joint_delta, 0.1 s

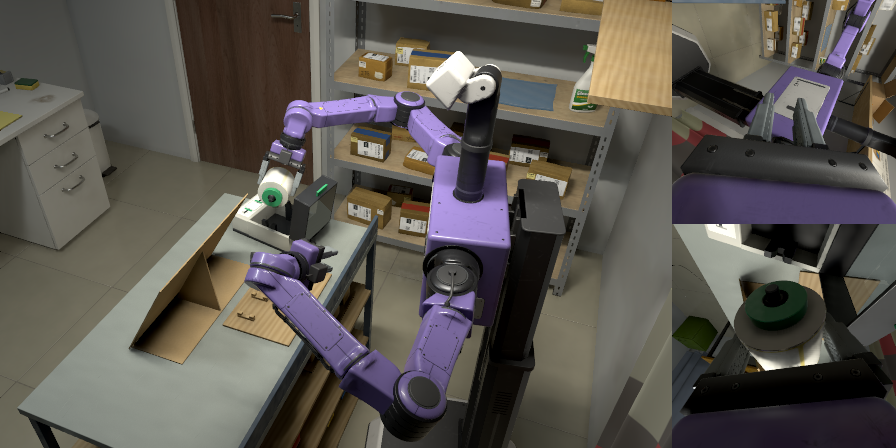R joints 100 62 87 98 79 84 98, 572 -247 243, 26 35 -90, -96 1 -27, 90. L joints 86 85 114 118 125 108 -16, 332 209 389, -34 -82 -47, -22 -41 88, 28. Torso joints 755. Base. Camera 138 1151 1222, 15 -78 -61, -98 -18 0

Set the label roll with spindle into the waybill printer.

R474501479453508503528490 L500501500501500500499500
